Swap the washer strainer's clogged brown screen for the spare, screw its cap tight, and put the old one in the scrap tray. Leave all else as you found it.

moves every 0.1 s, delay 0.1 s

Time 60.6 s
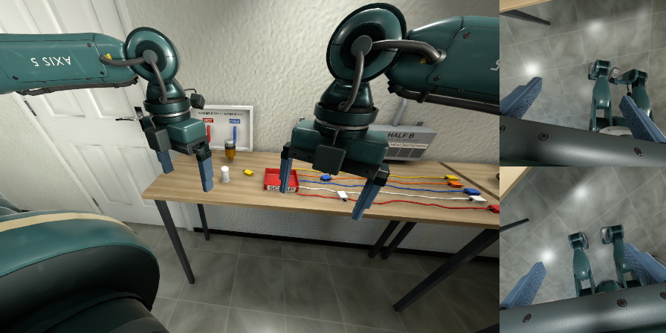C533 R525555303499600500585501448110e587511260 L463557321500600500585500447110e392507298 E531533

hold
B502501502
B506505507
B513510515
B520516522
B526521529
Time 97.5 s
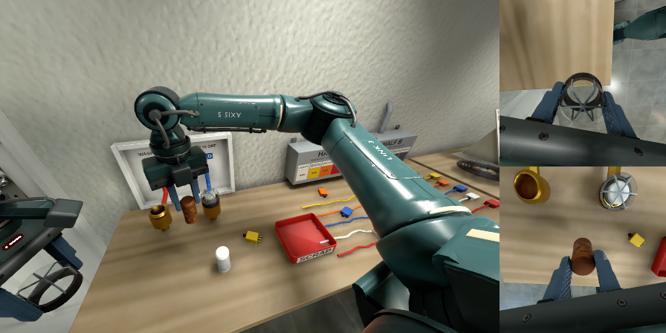C532 R465573318500600501584500554032e542526333 L424575279500600500497500400053e369536230 E473532

R551509476499502500500
R550515477500504499500e543505498
R548521477500506499500e541508496
R543525479499507500500e537511494
R537528482499506500500
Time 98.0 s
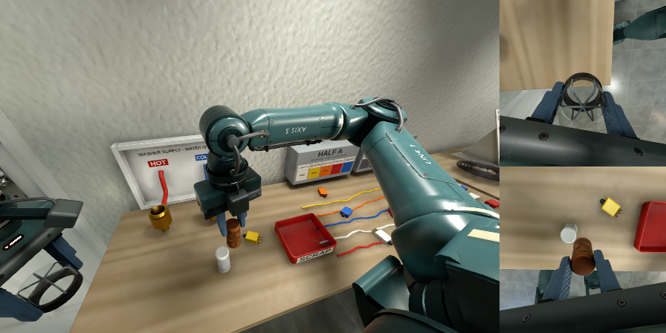C532 R492580305500600501588500548032e565530331 L424575279500600500497500400053e369536230 E473532

R525529488499504500500 L500500500
R514530493500503499500
R506530498
R502529499500500500500
R500524500
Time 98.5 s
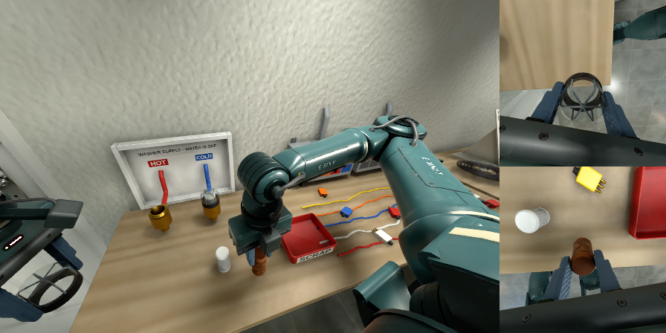C532 R502596301501600500590499543032e571538330 L424575279500600500497500400053e369536230 E473532

R500518500
R499513500
R500509500
R500505500
hold
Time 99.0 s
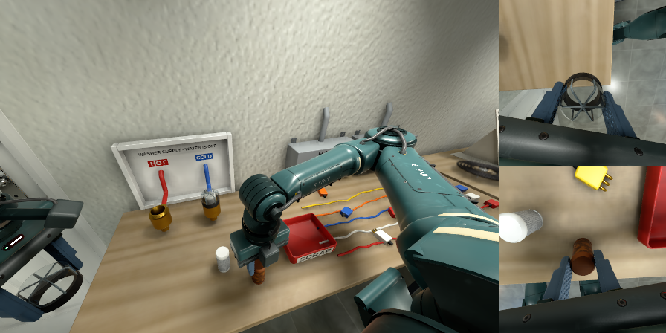C532 R501604301500600500590500543032e570542331 L424575279500600500497500400053e369536230 E473532

hold
R500500500
hold
hold
R500500500
R500500500500500500526
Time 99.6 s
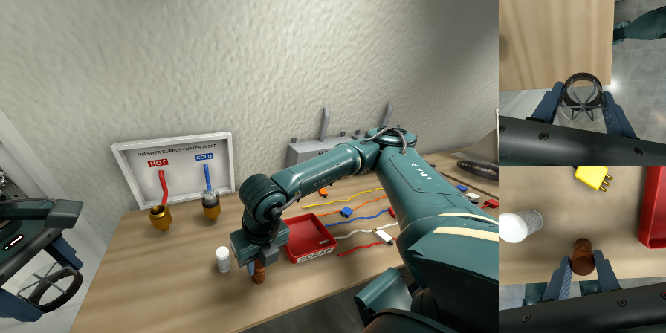C532 R501603301500600500590500543032e570542331 L424575279500600500497500400053e369536230 E473532

hold
hold
hold
hold
hold
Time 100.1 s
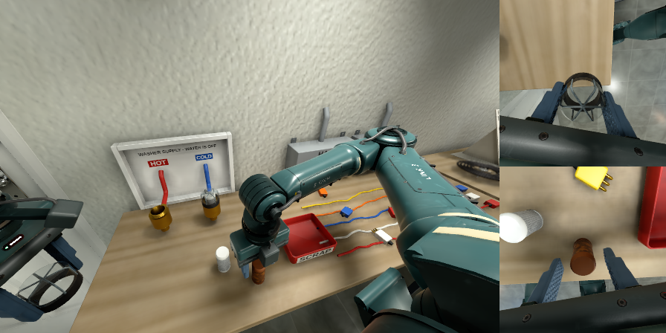C532 R501603301500600500590500543058e570542331 L424575279500600500497500400053e369536230 E473532

hold
R500497500
R501493500
R500483500
R498471501500500500517
R485471504500498500500
R469479510500495500500
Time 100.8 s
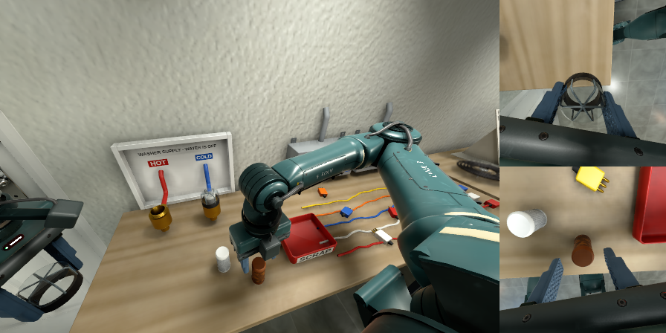C532 R501596301500600500590500543063e571538330 L424575279500600500497500400053e369536230 E473532

R460490513499494500500
R460500513499495500500
R469505510500497500500
R480506507e482499502
R491505504
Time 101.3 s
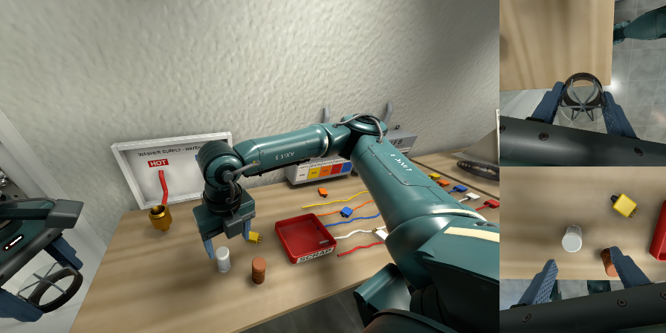C532 R482592307500600500586500551075e552536334 L424575279500600500497500400053e369536230 E473532

R497502502
hold
hold
R498505499
R496512499500500500477
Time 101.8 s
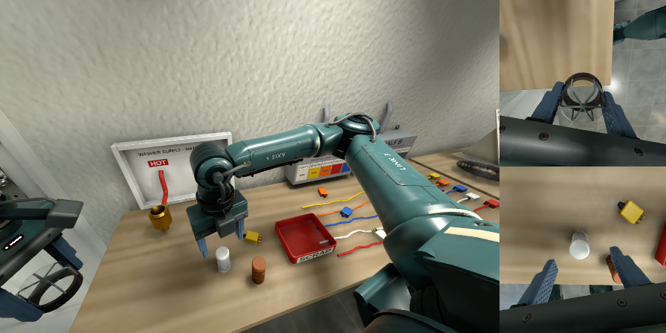C532 R480593308500600500586500551075e551536334 L424575279500600500497500400053e369536230 E473532

R496518499
R497521499
R499520500
R500515500
R500508500
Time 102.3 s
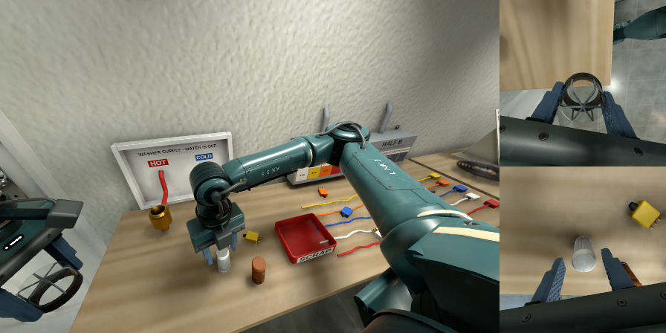C532 R479603308500600500586500551052e549541335 L424575279500600500497500400053e369536230 E473532

R500503500
hold
R500500500500500500477
hold
hold
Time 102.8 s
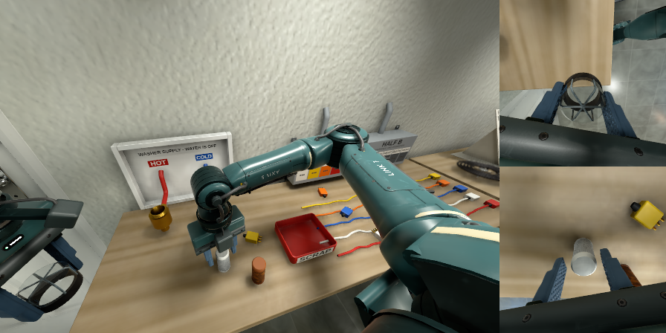C532 R479604308500600500586500551045e549541335 L424575279500600500497500400053e369536230 E473532

hold
hold
hold
R500500500500500500496
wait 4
R500493500
R500484500
R500473500
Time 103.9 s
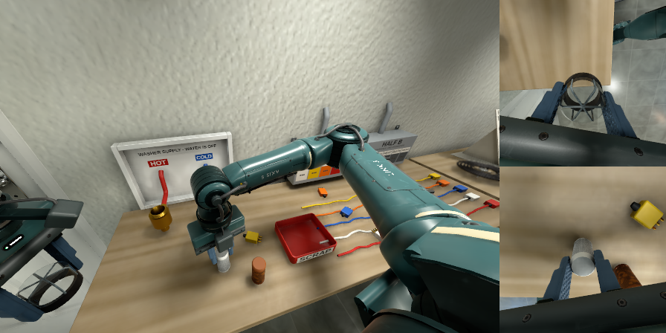C532 R479603308500600500586500551032e549541335 L424575279500600500497500400053e369536230 E473532

R500463500
R500457500
R500456500e501475496
R496456502
R490459506
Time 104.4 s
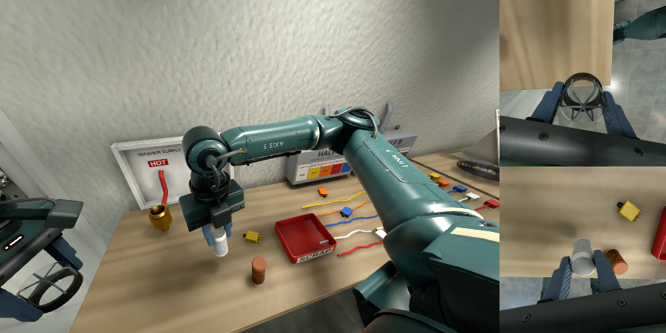C532 R479581308500600500586500551032e550528333 L424575279500600500497500400053e369536230 E473532

R476468513500499500500
R463479520500498500500
R455490524
R451497526500499500500
R450501528500498500500
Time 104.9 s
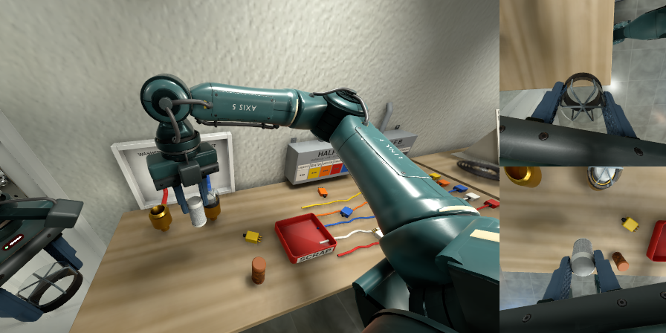C532 R464568316500600499585500552032e537524332 L424575279500600500497500400053e369536230 E473532

R450501528
R450501527501499501500
R451503526501498501500
R460511522
R472519516
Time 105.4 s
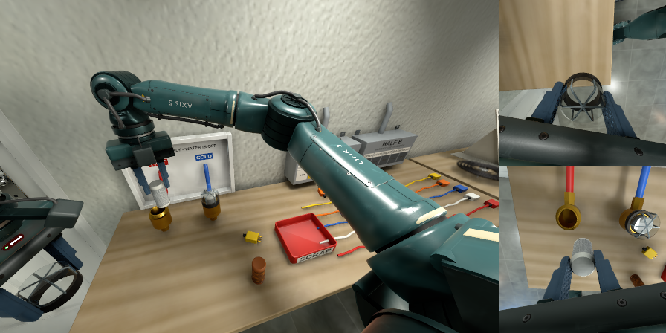C532 R438568330501600499584500555032e512526325 L424575279500600500497500400053e369536230 E473532

R485520510
R494517505
R499510502
hold
hold
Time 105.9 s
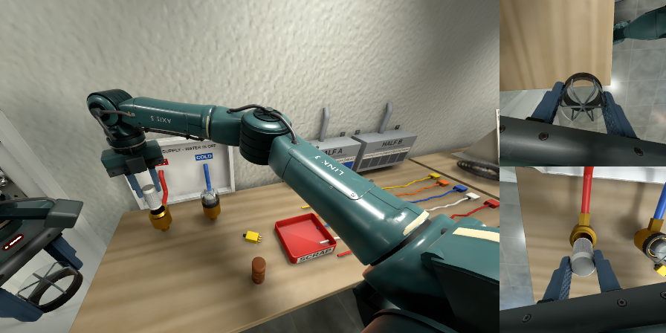C532 R430576335500600500583500555032e503530321 L424575279500600500497500400053e369536230 E473532

hold
R500504500
R500508501
R500512501
R500514501
R500516500
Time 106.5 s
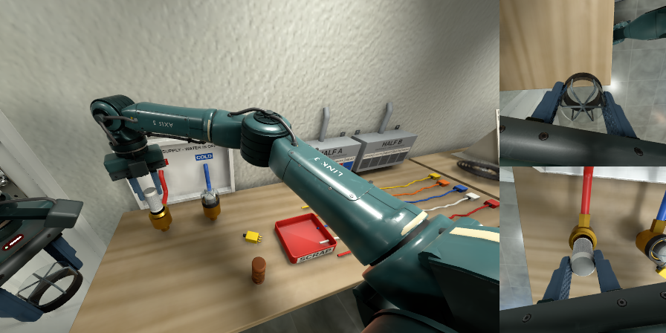C532 R430580335500600500583500555032e504532322 L424575279500600500497500400053e369536230 E473532

R500517500
R500516500
R500515500
R500514500
R500512500
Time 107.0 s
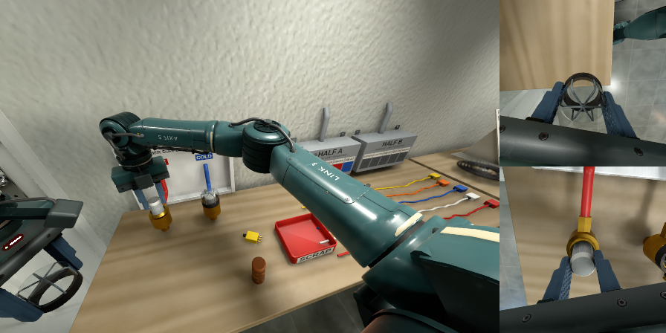C532 R430588335500600500583500555032e504536323 L424575279500600500497500400053e369536230 E473532

R500508500
R500505500
R500503500
hold
hold
R500500500
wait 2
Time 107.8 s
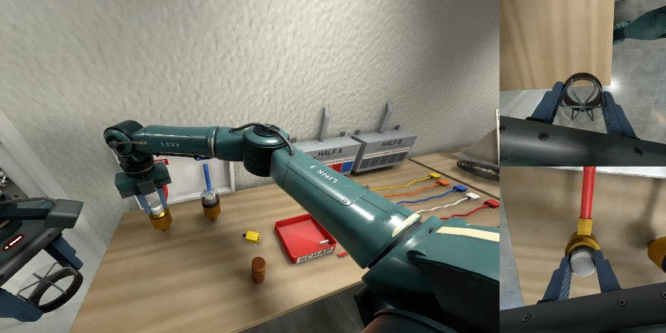C532 R430592336500600500583500555032e505538323 L424575279500600500497500400053e369536230 E473532

hold
R500500500500500500526
hold
hold
hold
hold
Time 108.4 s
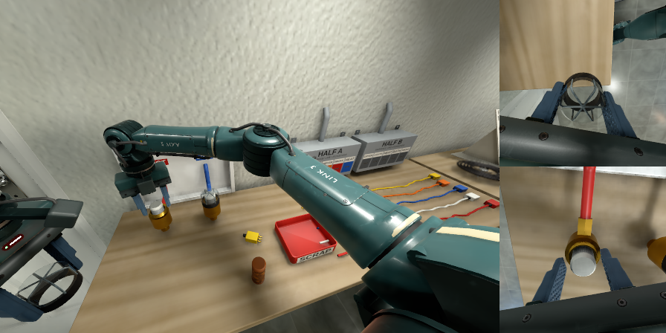C532 R430592336500600500583500555057e504538323 L424575279500600500497500400053e369536230 E473532

hold
R500499500
R500494500
R500485499
R501473499
R509469496500500500517
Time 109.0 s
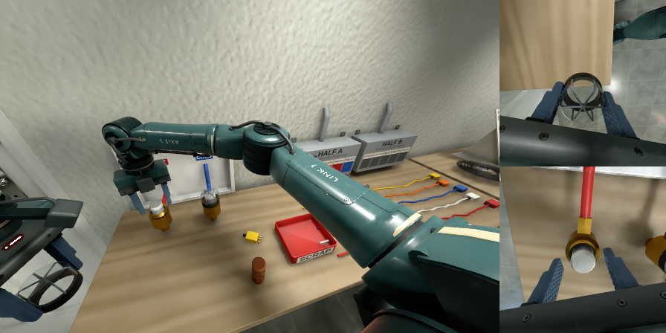C532 R430589335500600500583500555058e504536323 L424575279500600500497500400053e369536230 E473532

R525477488
R540489482
R547497479500500500500
R549500478
R549501477
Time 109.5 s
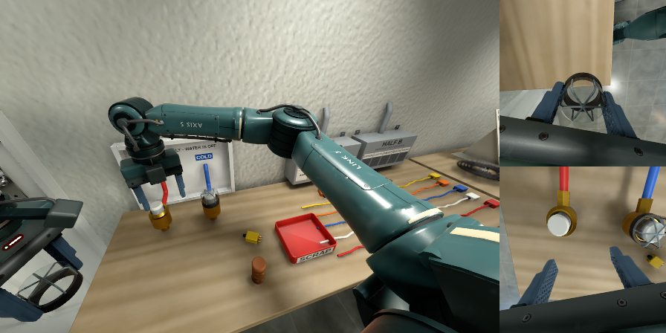C532 R445579328500600500583500555075e520531330 L424575279500600500497500400053e369536230 E473532

R550502477 L500500502
R550502477 L501500508500498500500
R549504477 L503501518500495500500
R549508477500502499500e542502501 L504501531500492500500
R548513477500504499500e541504499 L505502542500489500500
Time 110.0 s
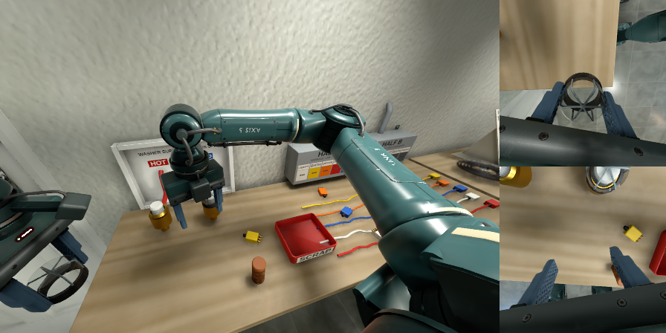C532 R474580314500600500583500555075e549532334 L425575285500600500503500400053e371535236 E473532

R546517478500505500500e540507497 L506502550500486500500
R544521479499506500500e538511495 L507502554500485500500
R539522482499507499500e533509494 L506502556501485500500
R531519485499506499500 L506502556501485500500
R522513490500504500500 L506502555501485500500
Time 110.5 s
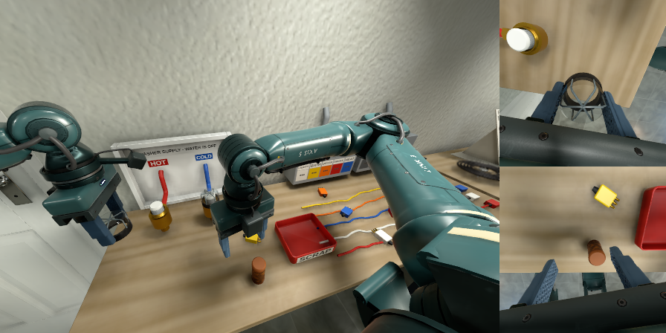C532 R497590303500600500589500546075e568536331 L428576313500600499528499404053e384534256 E473532

R513507494500502500500 L506504552501486500500
R505503497 L505508543501488500500
L503514531501491500500
L502520517501495500500
L501523507
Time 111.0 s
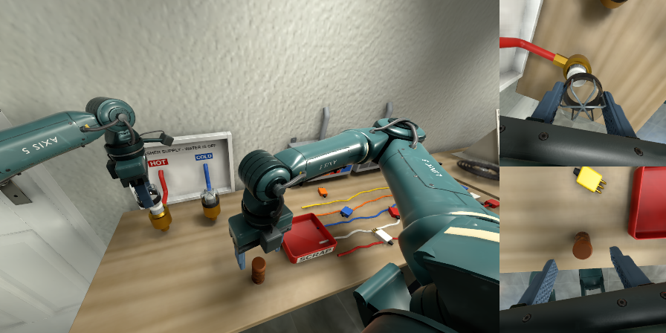C532 R501592301500600500590500543075e571537330 L432581335500600500548500412053e396536269 E473532

L500520502
L499514500
L500506499
hold
hold
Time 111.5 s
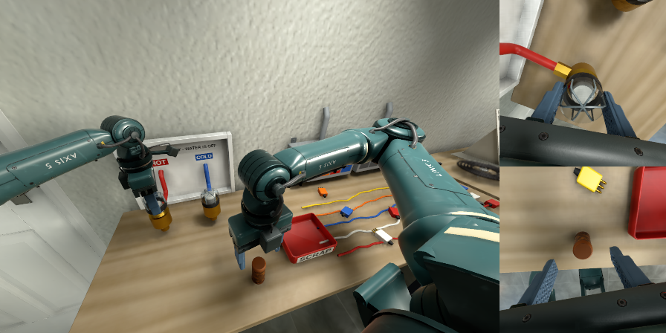C532 R501592301500600500590500543075e571537330 L432588335500600500548500412053e396539269 E473532

hold
L499500501
L498501501
L498503500
L499504500
L500505500
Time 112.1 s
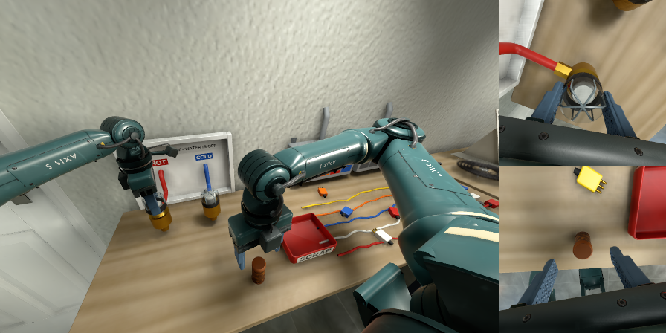C532 R501592301500600500590500543075e571537330 L431589336500600500548500412053e396539269 E473532

L500505500
L500505500
L500504500500501500490
L500502500500509500500
L500500500500520500500
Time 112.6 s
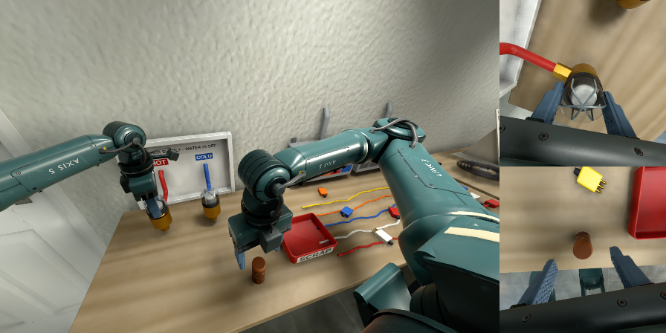C532 R501592301500600500590500544075e571537330 L431592336500600500546500411053e396541269 E473532

L500500500500531500500
L500500500501539500500
L500500500501547500500
L500500500501553500500
R500500500 L500500500502555500500
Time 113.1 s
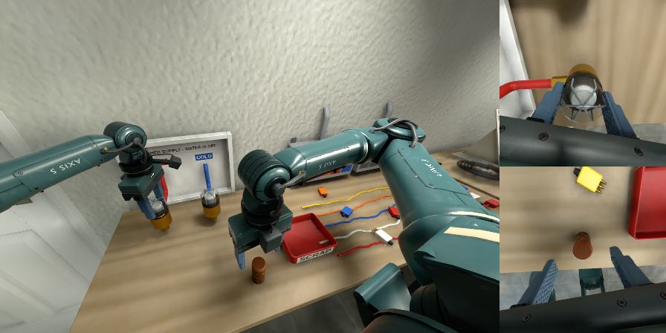C532 R501592301500600500590500544075e571537330 L431592336500600499489499401053e396541269 E473532

L500500500502556500500
L500500500502556500500
L500500499502556500500
L499501499502556499500
L499501499502556499500
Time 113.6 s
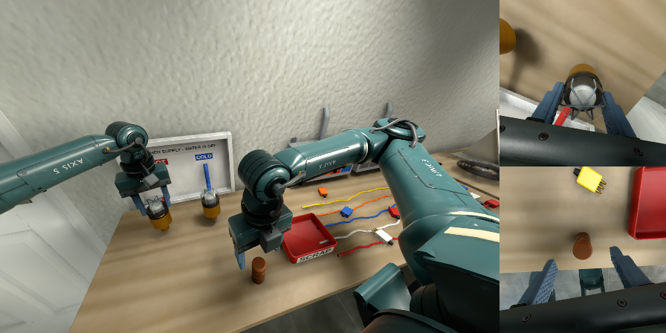C532 R501592301500600500590500544075e571537330 L431592336499600499409499459053e397541269 E473532

L499501499502556499500
L499501499501556499500
L499501499501556499500
L498501499501556499500
L498501499501556499500
